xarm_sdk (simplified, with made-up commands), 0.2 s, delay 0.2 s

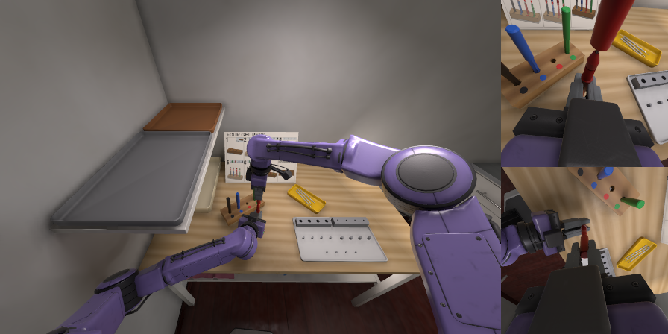R 545 2 1005, 0 0 -100, 99 -11 0, 16. L 545 3 872, 84 -22 -50, -25 -97 0, 11. Base. Camera 135 6 1491, 76 5 -65, 7 -100 0
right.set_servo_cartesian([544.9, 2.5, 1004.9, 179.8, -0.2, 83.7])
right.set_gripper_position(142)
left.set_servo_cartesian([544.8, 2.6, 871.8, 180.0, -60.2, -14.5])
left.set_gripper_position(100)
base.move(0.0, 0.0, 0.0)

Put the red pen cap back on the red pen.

right.set_servo_cartesian([543.8, 3.3, 989.7, 179.9, -0.3, 83.5])
right.set_gripper_position(0)
left.set_servo_cartesian([544.8, 2.6, 871.9, 180.0, -60.2, -14.5])
left.set_gripper_position(0)
